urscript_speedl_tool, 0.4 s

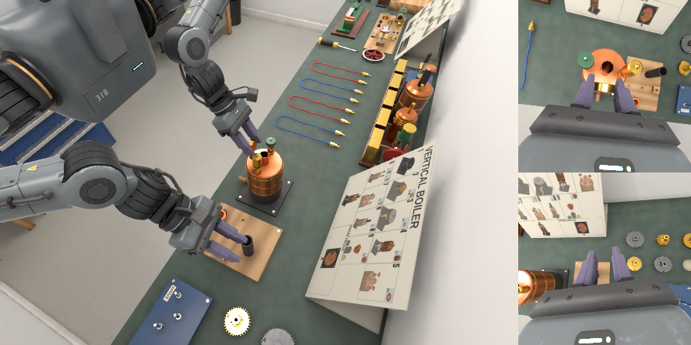R -59 521 179, 68 71 -20, -29 0 -96, 28. L -32 560 477, 48 84 -25, -45 -1 -89, 36. Base. Camera 779, -2 82 57, 100 2 0

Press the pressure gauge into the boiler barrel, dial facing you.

speedl(in_tool([0.000, 0.000, 0.000, 0.00, 0.00, 0.00]), a=5) # right
rq_move(178) # right
speedl(in_tool([-0.011, -0.001, 0.012, 0.00, 0.00, 0.00]), a=5) # left
rq_move(183) # left
set_base([0.000, 0.000, 0.000])
